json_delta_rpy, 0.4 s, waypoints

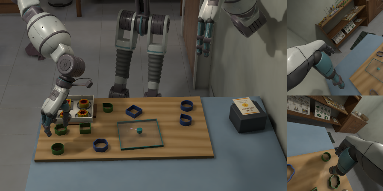R 851 -87 884, -1 0 -100, 89 -45 -1, 39, tips 21 17 154, 21 99 155, 8 54 93. L 714 441 1279, 0 0 -100, -100 0 0, 119, tips 21 13 152, 30 -130 154, 6 -130 154. Base. Camera 2160 613 2077, -79 -21 -58, -27 96 1

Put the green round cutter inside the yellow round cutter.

{"right": {"position": {"x": 37.9, "y": 10.5, "z": -22.8}, "rotation": {"roll": -0.1, "pitch": -0.5, "yaw": 2.7}, "thumb": {"thumb_x": 0.1, "thumb_y": 0.6, "thumb_z": 0.0}, "index": {"index_x": 0.0, "index_y": -0.4, "index_z": 0.0}, "middle": {"middle_x": -0.3, "middle_y": 0.1, "middle_z": -0.7}}, "left": {"position": {"x": 0.3, "y": -0.1, "z": -0.2}, "rotation": {"roll": -0.1, "pitch": 0.0, "yaw": 0.0}}, "base": {"forward": 0.1, "left": 0.0, "turn_left": 0.0}}
